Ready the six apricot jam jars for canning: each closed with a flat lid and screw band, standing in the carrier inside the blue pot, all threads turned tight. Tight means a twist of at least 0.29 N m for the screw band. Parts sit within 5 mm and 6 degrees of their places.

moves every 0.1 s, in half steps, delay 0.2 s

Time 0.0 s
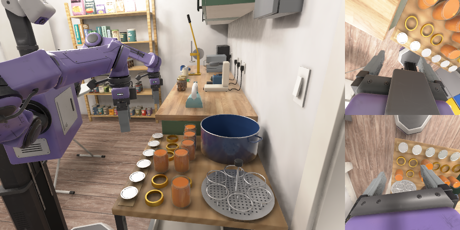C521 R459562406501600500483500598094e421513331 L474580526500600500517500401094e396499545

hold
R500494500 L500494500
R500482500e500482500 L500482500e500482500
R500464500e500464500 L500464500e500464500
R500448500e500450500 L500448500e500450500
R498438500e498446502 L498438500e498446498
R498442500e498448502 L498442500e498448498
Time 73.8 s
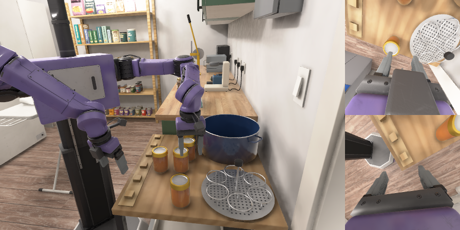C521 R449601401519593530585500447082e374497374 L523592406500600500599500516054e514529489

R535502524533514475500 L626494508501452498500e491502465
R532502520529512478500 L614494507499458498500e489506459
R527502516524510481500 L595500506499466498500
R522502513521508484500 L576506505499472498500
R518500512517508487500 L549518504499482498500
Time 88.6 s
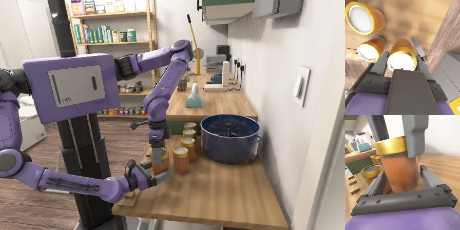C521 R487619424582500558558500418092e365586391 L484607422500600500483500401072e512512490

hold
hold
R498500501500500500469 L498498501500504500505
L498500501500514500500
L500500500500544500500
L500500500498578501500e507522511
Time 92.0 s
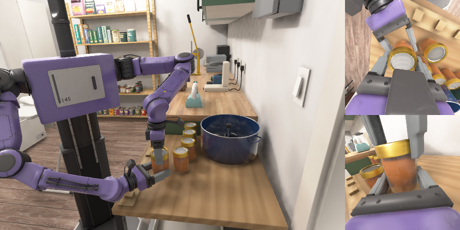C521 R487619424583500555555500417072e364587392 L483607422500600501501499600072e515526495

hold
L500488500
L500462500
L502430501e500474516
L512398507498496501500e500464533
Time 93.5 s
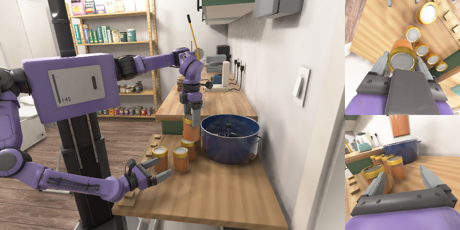C521 R487618425582500558558499418092e365586391 L523577445499600500461500592071e512522528

L628486578500460500500
L618492570502462499500
L605498563502466499500
L584510550501472498500
L564522539499476498500e501510502
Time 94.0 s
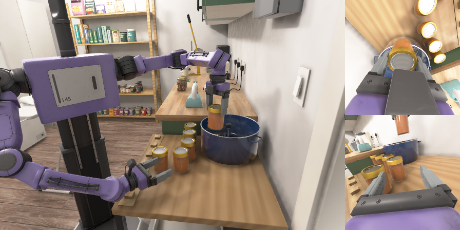C521 R487618425582500557557499418092e365586391 L551575461499600500435500576071e510524534

L538530525499484498500e502512499
L518530512e502512499
L503520503
hold
L498498501
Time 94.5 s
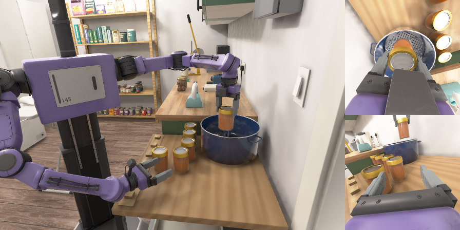C521 R487618425582500557557500418092e365586391 L560582467500600500428500569071e510526534

hold
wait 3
R498502499
hold
hold
hold
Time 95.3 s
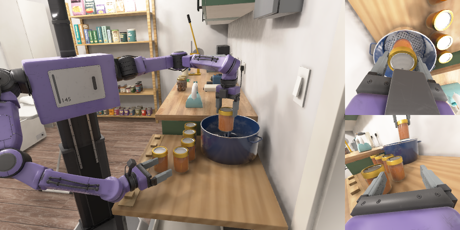C521 R487619424582500557557500418092e365586391 L560582467500600500427500569071e510526534

L500528500
L499562498
R500500500 L500592500
L498600501
L498596501
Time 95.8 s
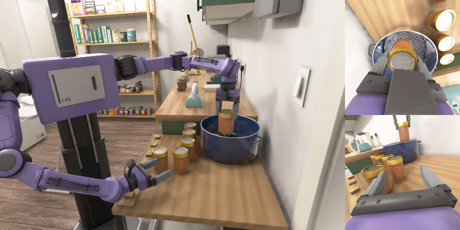C521 R487619424582500557557499418092e365586391 L560591466500600500427500569071e510527534

L496584501
L498566501
L498552501
L498546501
L498546501
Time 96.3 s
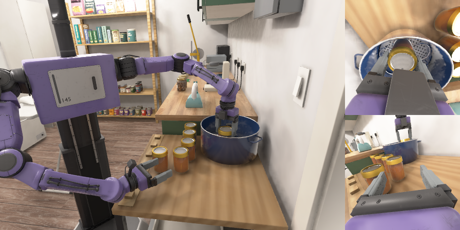C521 R487619424582500557557499418092e365586391 L560609467500600500427500569071e512529530

L498538501
L498528501
L498512501
hold
hold
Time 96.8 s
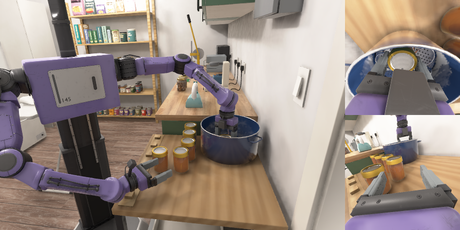C521 R487619424582500557557500418092e365586391 L560619467500600500427500569071e512530527

hold
hold
L500500500500498500510
L500500500500498500508
L500498500
L498492501
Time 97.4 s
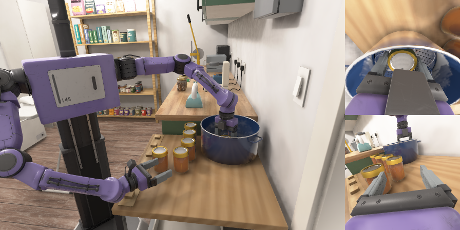C521 R487619424582500557557499418092e365586391 L560619467500600500427500568079e512530527

L500466500
L496434499
L482400496502490499500
L456390491504478499500
L417418483506454498500
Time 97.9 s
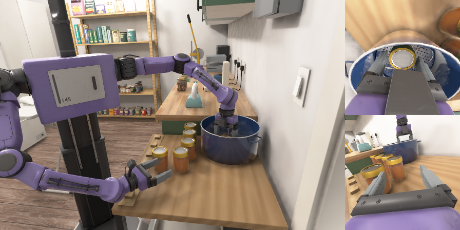C521 R487619424582500558558500418092e365586391 L560611467500600500427500568079e511529531

L378460476507434496500
L354490472510420497500
L347502470512416499500
L345508470513416501500
L343514469511416501500e515494469
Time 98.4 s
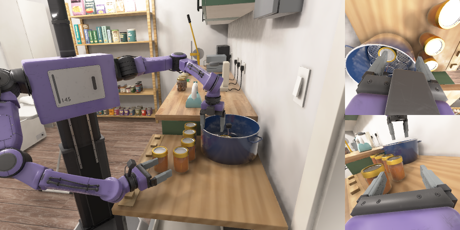C521 R487619425582500558558499418092e365586391 L533598461502600506403501523079e509528537

L345520470511418503500e518496458
L348524472509418504500
L357524473510424506500
L370522476508432506500
L391522479506442507500
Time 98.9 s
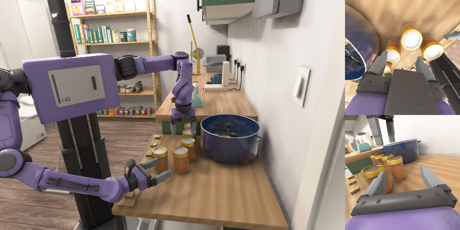C521 R487619424582500557557499418092e365586391 L499603454495599513408501460079e512526527

L412524482505454505500
L441528489503470503500
L467532494501484504500
L487524499
hold
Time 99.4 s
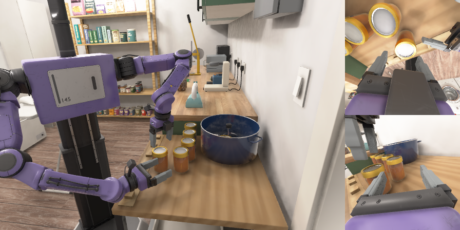C521 R487619424582500557557499418092e365586391 L481608451488598514425501433079e515525517

hold
hold
hold
L498530501500500500507
L498558501e503524481
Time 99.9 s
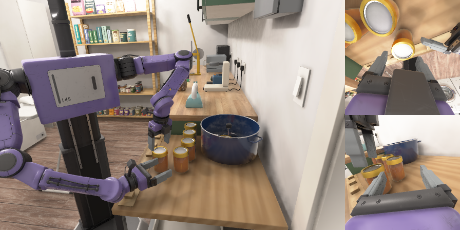C521 R487619424582500557557499418092e365586391 L481610451487598514426500432082e515525517

L496568501
L498554501
L498530501500500500500
L500514500
hold
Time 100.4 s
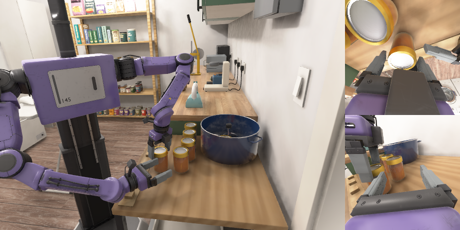C521 R487619424582500557557499418092e365586391 L480622451487598514426500432086e515529512

hold
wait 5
L500500500500498500475
L500500500500496500500
L500500500500494500500
L500494500500494500500
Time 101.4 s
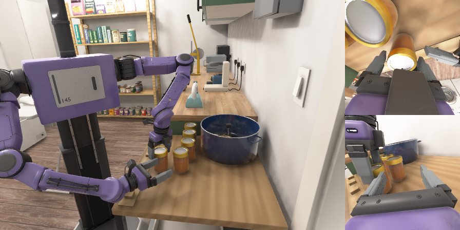C521 R487619424582500557557499418092e365586391 L480622451487598514427500432072e515529512

L500464500500498500500
L499426498
L498382494500482500500e493470543
L499356488500458500500e490466548
L501354465500432500500
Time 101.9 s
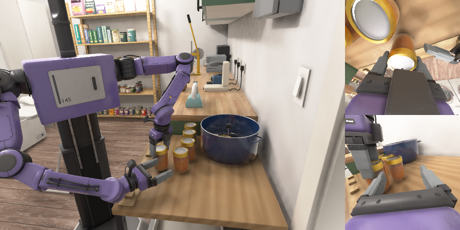C521 R487619424582500558558500418092e365587391 L481614451486598514429500430071e515526516

L504372435500418500500
L508418395500414500500
L511464367500420500500
L511518375500436500500e502482398
L509556407498456499500e501510417
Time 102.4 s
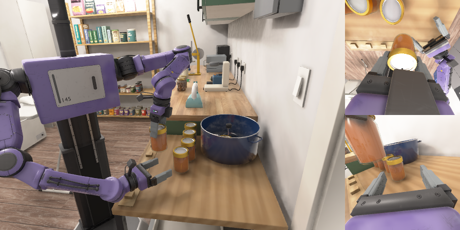C521 R487619425582500557557499418092e365586391 L481588437481598505477500403071e514515510

L504576451498476499500e503528448
L502578485
L500566500
L499550502
L500526500
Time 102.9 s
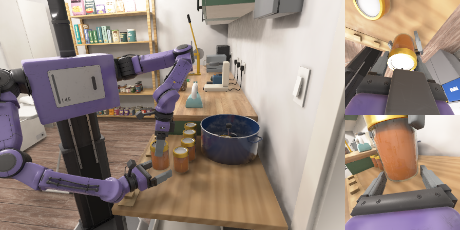C521 R487619425582500557557499418092e365586391 L483603422481598499504500400071e515519497

hold
L501500502500500500500
L499498502
hold
hold
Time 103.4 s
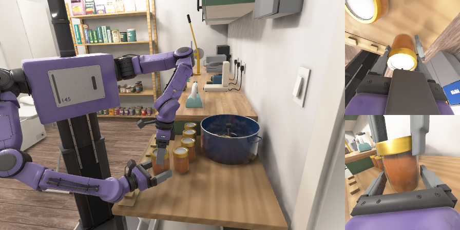C521 R487619424582500557557499418092e365586391 L483607422481598499504500400071e515520497

R498500501500500500470
hold
hold
R499498502
hold
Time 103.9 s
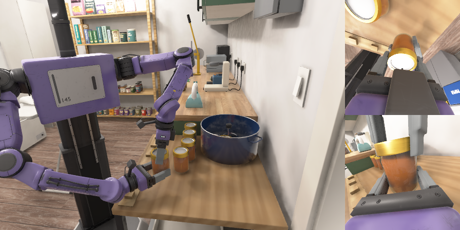C521 R487619424582500557557500418072e365586391 L483607422480598500504500400071e515520497

hold
L502500499500500500515
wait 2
L498500501
L500498500499500488500
L502498501500500467500
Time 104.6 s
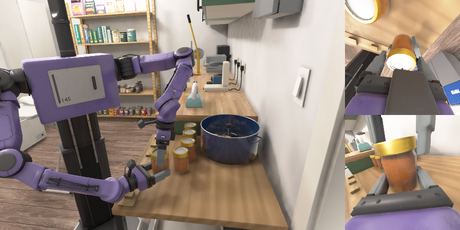C521 R487619424582500557557500418072e365586391 L483607422480598500504500400086e515520496

L502498501500500461500e489472468
L502496499501500473500
L500498500
L500500500499500498500
L501500502
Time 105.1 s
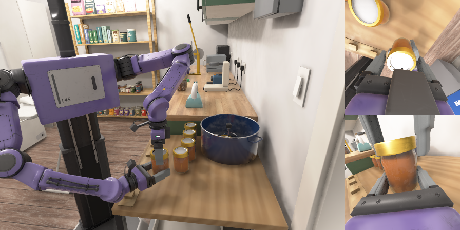C521 R487619424582500557557500418072e365586391 L483606422500600500504500400086e513516492

hold
L498498501500500500480
hold
hold
hold
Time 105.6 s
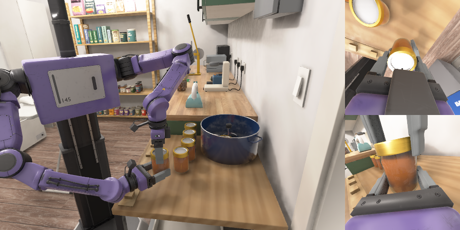C521 R487619424582500557557500418072e365586391 L483606422500600500504500400071e513516492

L500500500500502500500
L500500500500506500500
L498500501500528500500
L498500501500564500500e503512503
L500500500500596500500e506522507
L500500500500614500500
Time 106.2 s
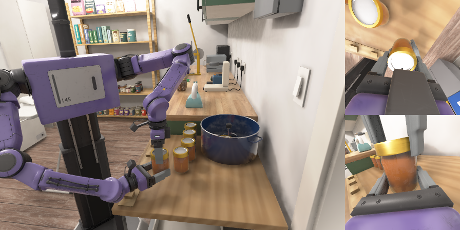C521 R487619424582500557557500418072e365586391 L483606422500600500493500400071e513517492

L500502500500620500500e503520505
L500502500500620500500
L498500501499622498500e504524509
L500500500499622498500
L500500500499622498500
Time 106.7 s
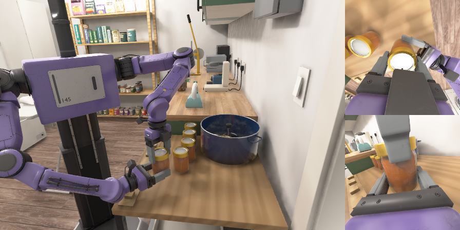C521 R487619424582500557557500418072e365587391 L483607422499600500417500444071e514522494

L500502500500620500500e503518505
Re501498498 L500500500500622500500
L500500500500622500500
L500502500498622499500
L499500498498622499500
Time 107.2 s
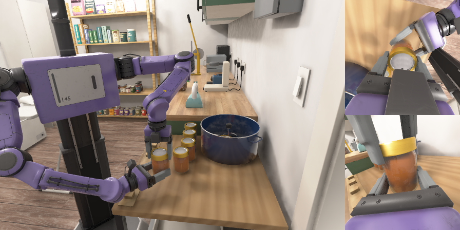C521 R487619424582500557557500418072e365586391 L483607422499600501407499537071e515527495

L499500498498622499500e501514504
L500500500499622498500
L500500500498622501500e503518505
L500500500498622501500
L500500500498622501500e500520506
